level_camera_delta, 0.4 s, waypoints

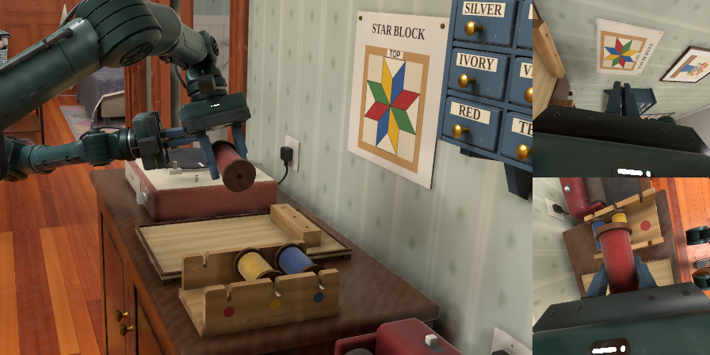R -52 289 1022, 31 90 -31, -92 19 -35, 43. L -130 280 1240, 98 -20 -5, -20 -98 -8, 5. Base. Camera 500, 1 28 96, 100 -4 0

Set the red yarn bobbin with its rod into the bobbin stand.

R513496480489500495491 L501499479500500500495 B500500500
